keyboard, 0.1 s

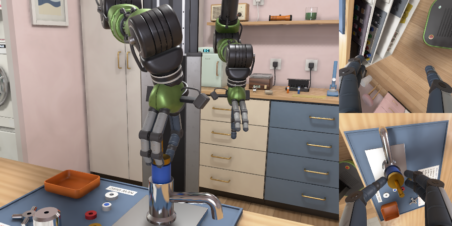R -14 225 605, -10 98 -18, -47 -21 -86, 37, tips 0 -28 145, 12 27 147, -12 27 147. L 214 291 1007, -2 90 -44, 3 44 90, 126, tips 0 75 145, 12 -74 147, -12 -74 147. Base. Camera 375, 0 22 97, 100 0 0

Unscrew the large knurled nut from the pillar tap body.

R> e12
